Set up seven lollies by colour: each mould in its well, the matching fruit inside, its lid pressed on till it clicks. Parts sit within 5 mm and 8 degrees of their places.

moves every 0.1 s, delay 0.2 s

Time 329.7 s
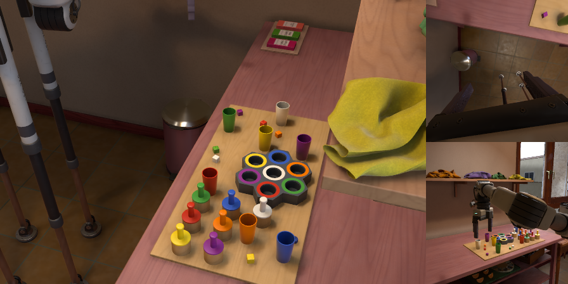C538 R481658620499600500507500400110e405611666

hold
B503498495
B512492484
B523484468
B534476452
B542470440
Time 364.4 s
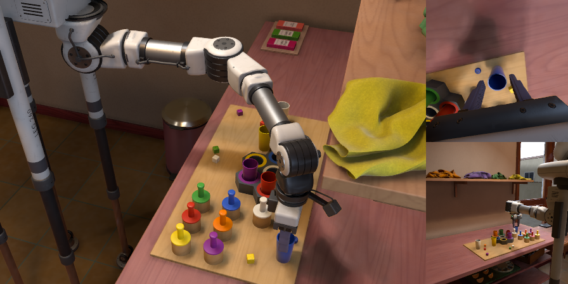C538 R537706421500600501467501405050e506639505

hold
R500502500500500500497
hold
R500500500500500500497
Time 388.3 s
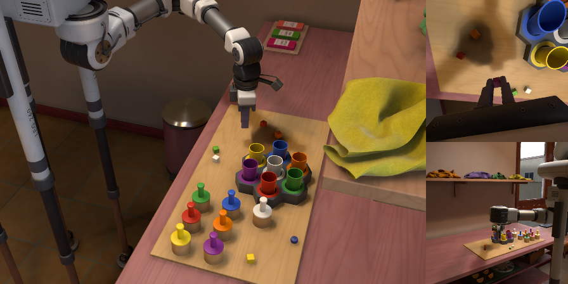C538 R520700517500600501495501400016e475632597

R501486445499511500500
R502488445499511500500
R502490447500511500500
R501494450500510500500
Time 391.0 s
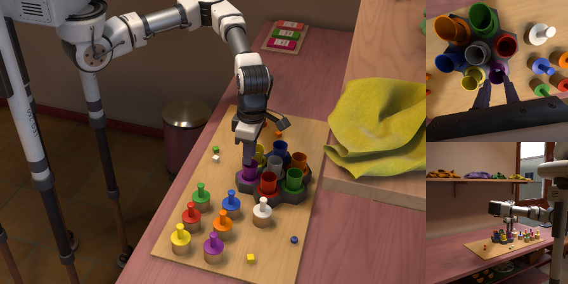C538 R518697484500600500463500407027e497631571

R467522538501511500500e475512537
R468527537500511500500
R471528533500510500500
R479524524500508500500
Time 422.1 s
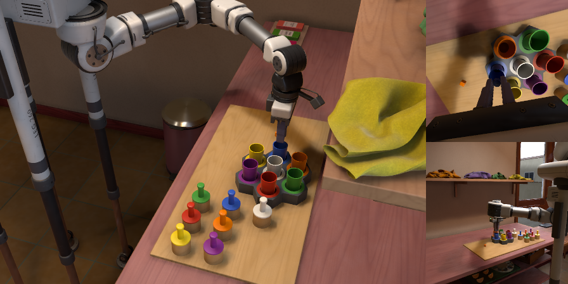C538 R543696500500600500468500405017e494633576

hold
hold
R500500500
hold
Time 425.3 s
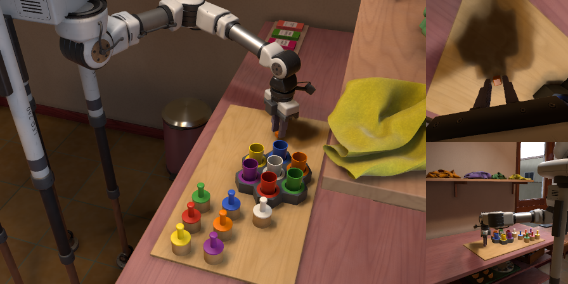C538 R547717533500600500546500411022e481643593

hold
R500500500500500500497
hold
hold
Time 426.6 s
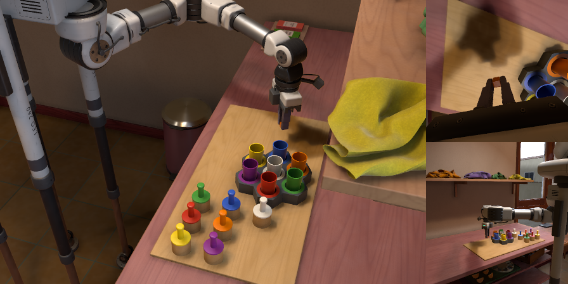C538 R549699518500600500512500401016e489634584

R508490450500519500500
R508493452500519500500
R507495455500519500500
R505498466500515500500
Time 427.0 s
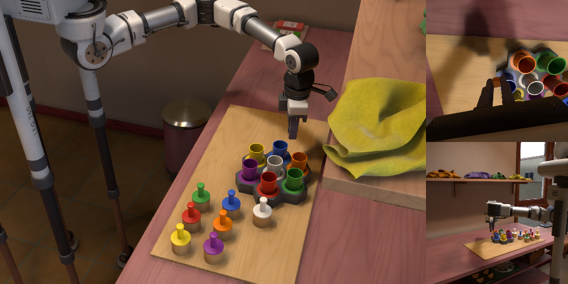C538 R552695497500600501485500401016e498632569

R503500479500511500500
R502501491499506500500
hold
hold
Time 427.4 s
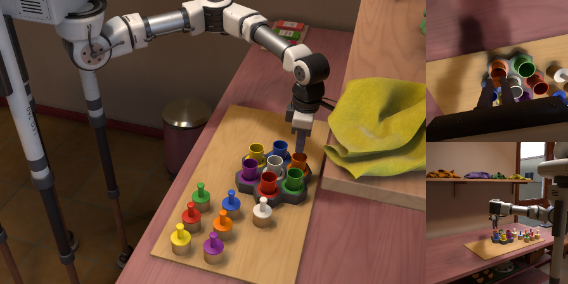C538 R554695487499600500468500405016e502632561

hold
hold
R500506500
R500512500
R500513500
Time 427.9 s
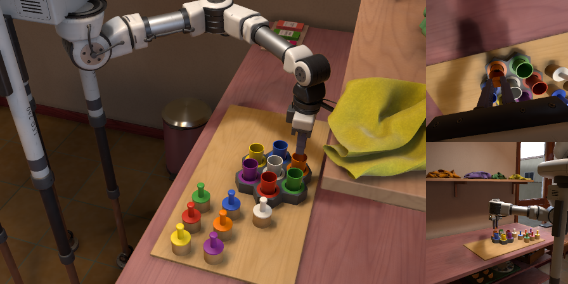C538 R554695487500600500468500405016e502633561

R500510500500500499511
R500505500
hold
hold
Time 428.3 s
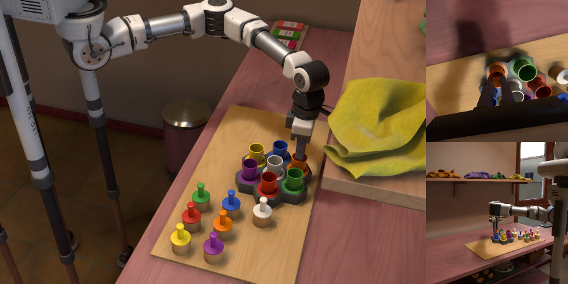C538 R554700487500600500468500405023e502635561

hold
hold
R497495497
R492491494
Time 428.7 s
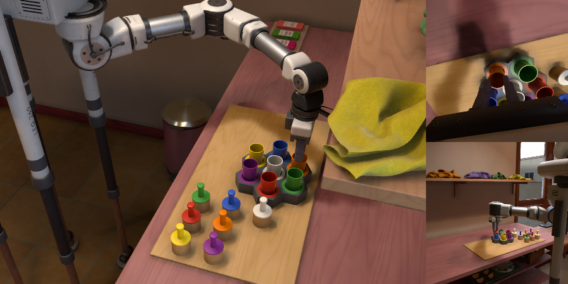C538 R554700487500600500468500405027e502635561

R480489486
R469491478500500500504
R462493472e502497494
R459496470e503499492
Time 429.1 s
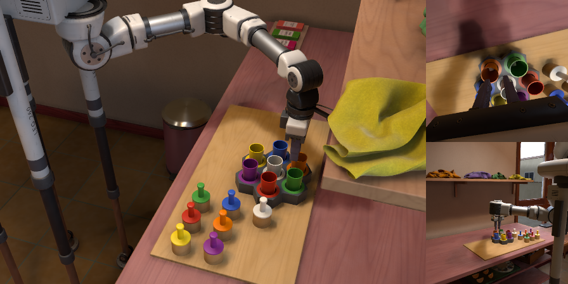C538 R545695480500600500468500405027e502632561

R458498470e504499489
R457499470e505500486
R457501470e506501482
R458502469
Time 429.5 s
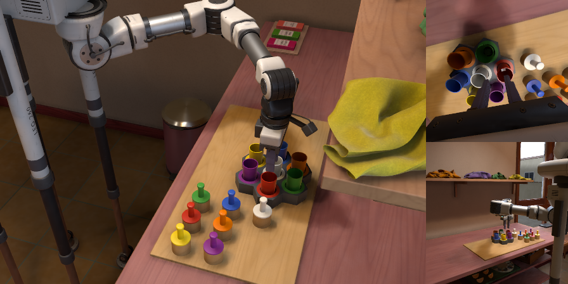C538 R527695468501600500468500405031e503632557

R460503471
R463503474
R472504481
R483505487
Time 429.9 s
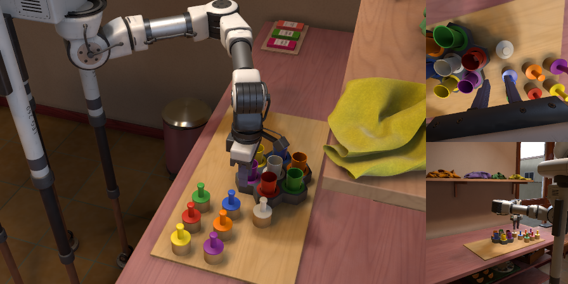C538 R513696458501600500468500405031e506632548

R492503494
hold
hold
hold
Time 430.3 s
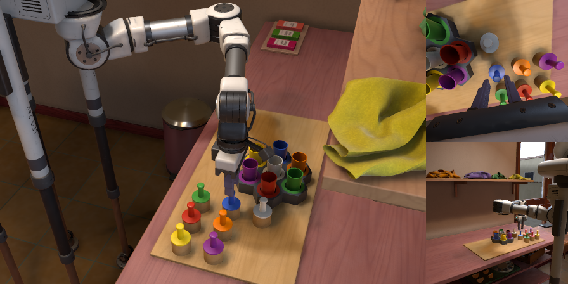C538 R508697455500600500468500405031e507632545

hold
R500510501e500509499
R500519501500500500497
R500525501
R501522500
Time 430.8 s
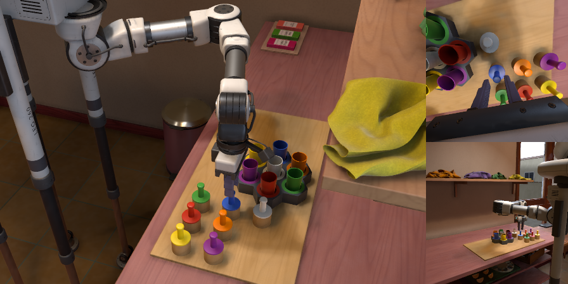C538 R508702455500600500468500405031e507635545

R500519500
R500513500500500500497
R500507500
R500502500500500500497
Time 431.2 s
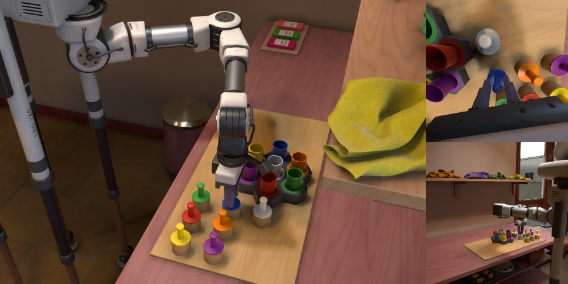C538 R508708455500600500468500405025e507639545

hold
R500499500500500500497
hold
R500500500500500500497
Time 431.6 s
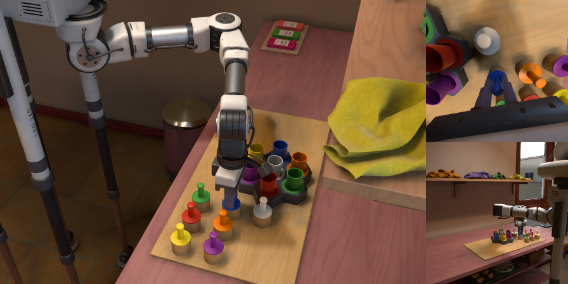C538 R508709455500600500468500405019e507639545

hold
R500500500500500500497
hold
R500500500500500500497
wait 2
R500493500
R501484500
R503469503
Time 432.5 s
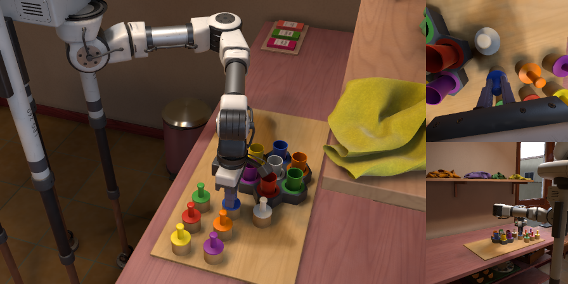C538 R508709455500600500468500405017e507639545

R506458508
R513455518
R519460527
R526471535
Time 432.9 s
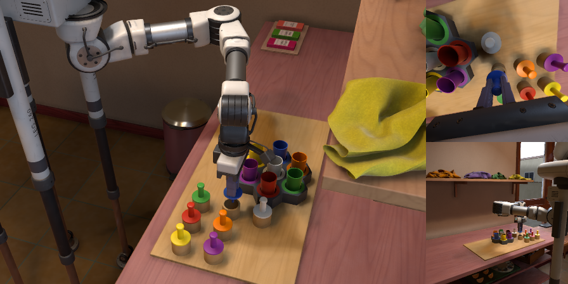C538 R510695457500600500468500405017e505631549

R531480540
R533489543
R534495543
R534499544
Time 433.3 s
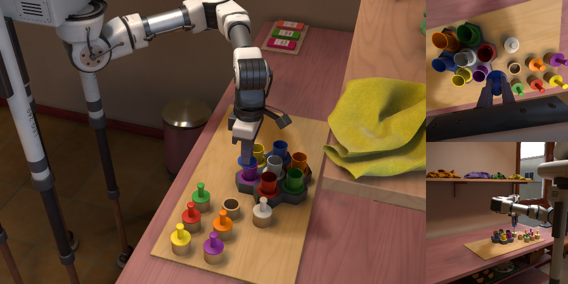C538 R523683474500600500468500405017e501627562

R534501544
R532504543
R529508539
R521510528
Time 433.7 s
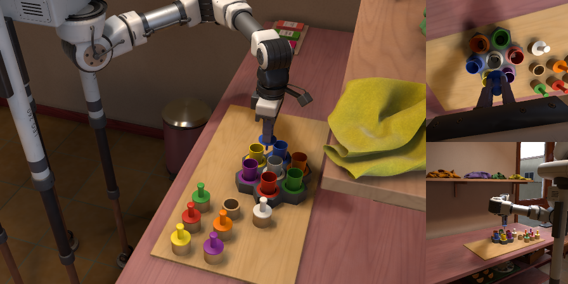C538 R537684492500600500468500405017e496628572

R513511516
R505511506
R502510501
R500506499
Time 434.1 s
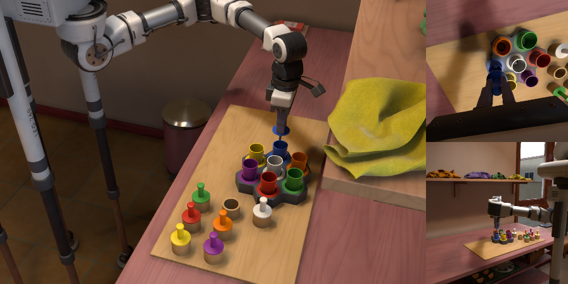C538 R543688500500600500468500405017e494631576

hold
R500500500
hold
hold
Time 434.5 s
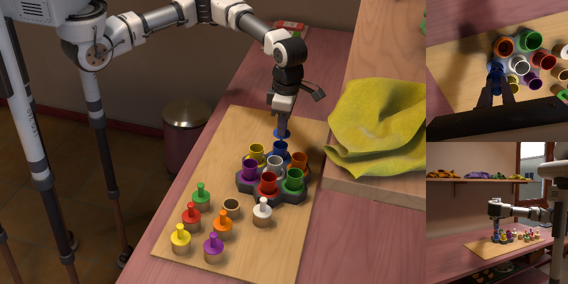C538 R543690500500600500468500405017e494632576

R500508500
R499516500
R499520500
R500517500
R500512500
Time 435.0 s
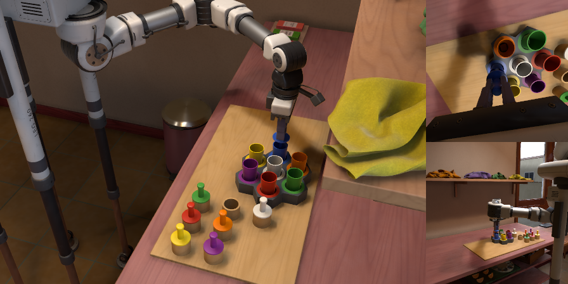C538 R543695500500600500468500405017e494634576

R500509500e501507499
R500509500e501508499
R500510500
R500512500
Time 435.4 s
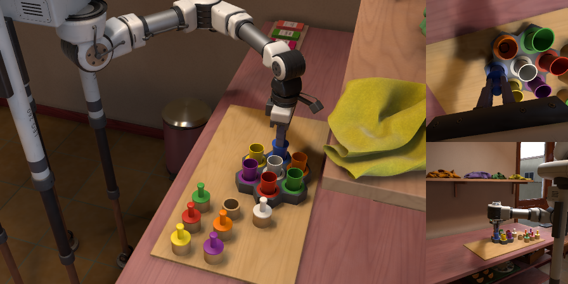C538 R543699500500600500468500405017e494637576

R500516500
hold
R500515501
hold
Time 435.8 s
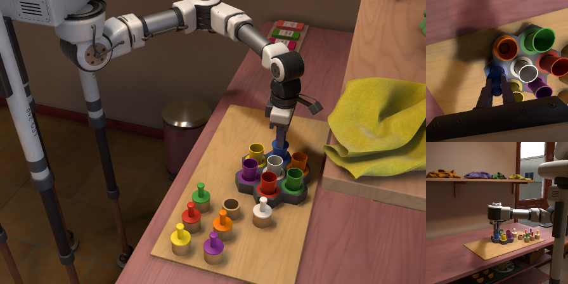C538 R543699500501600500468500405017e494637576

hold
R500508500
R500502500501500501514
R500501500
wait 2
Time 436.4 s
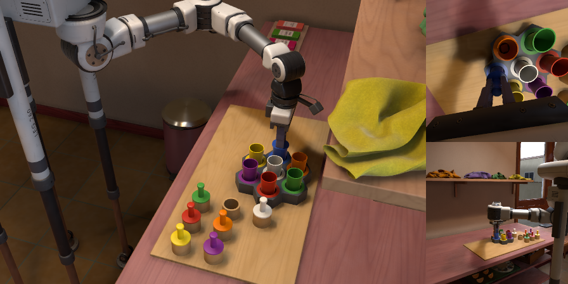C538 R543699499500600500468500405017e494637576

hold
hold
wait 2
R500493500
R499483500
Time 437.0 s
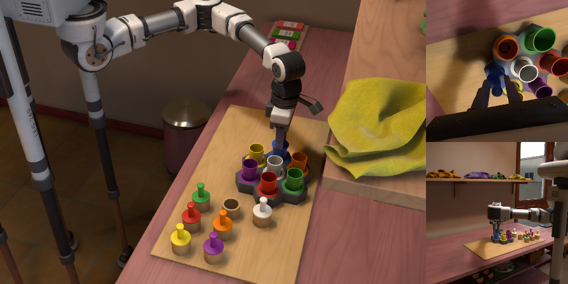C538 R543699500500600500468500405031e495637576

R498467498
R495457496
R489459492
R481471486
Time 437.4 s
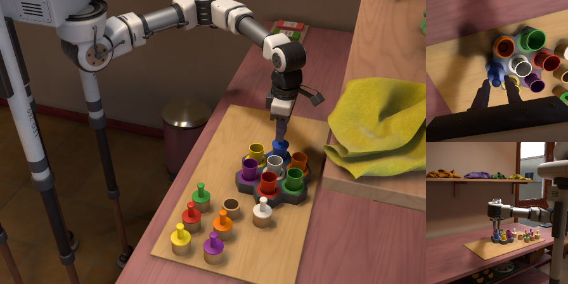C538 R542688499500600500468500405031e494631576

R471490478
R463506472
R457514469
R455515468
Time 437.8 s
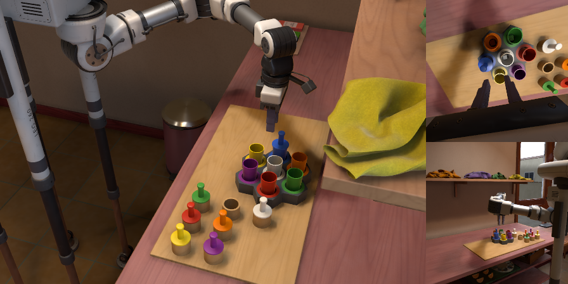C538 R531682491500600501468501405031e495627574

R455515467
R455515466
R455515466
R455515467
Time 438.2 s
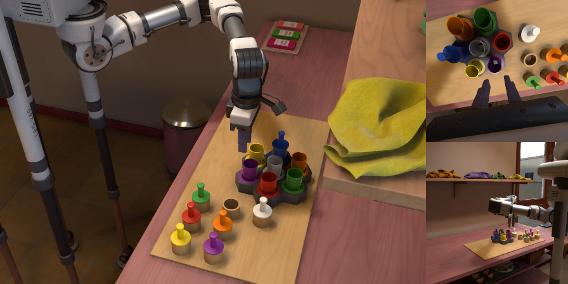C538 R510688476500600501468501405031e499628567

R457516468e513509471
R460516471
R470514478
R481510486
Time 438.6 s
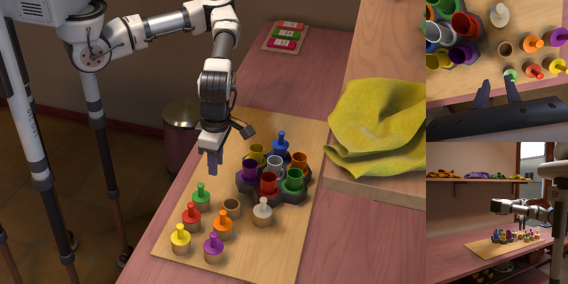C538 R495694465500600501468501405031e504631554

R491506493
hold
R500500500
hold
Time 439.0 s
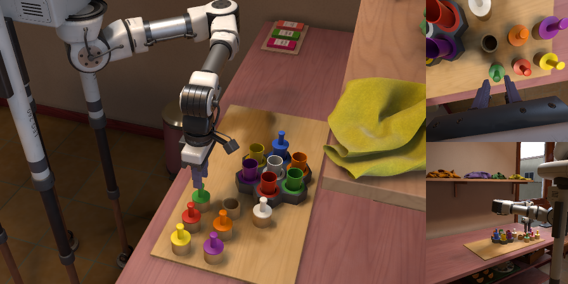C538 R489697461500600501468501405031e505632550

hold
R500500500
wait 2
R500510500
R501519501499500500497
R501524501
R501523501500500500500
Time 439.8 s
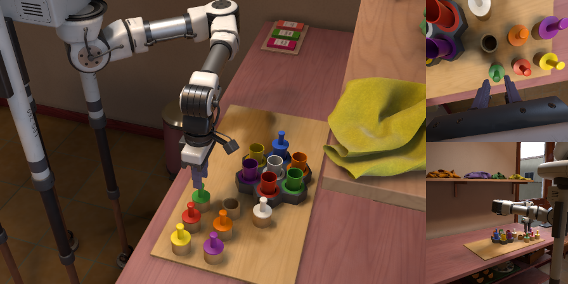C538 R489700461500600500468500405031e505634550

R500519500
R500513500500500500497
R500507500
R500502500500500500497
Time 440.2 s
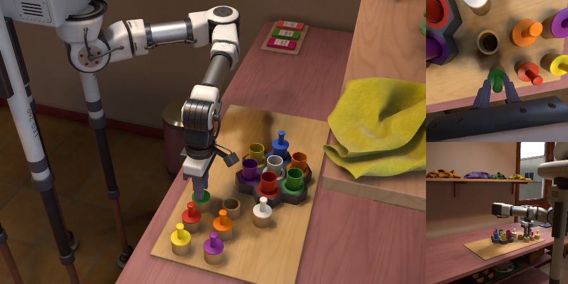C538 R490708462500600500468500405025e506638550

hold
R500500500500500500497
hold
R500500500500500500497
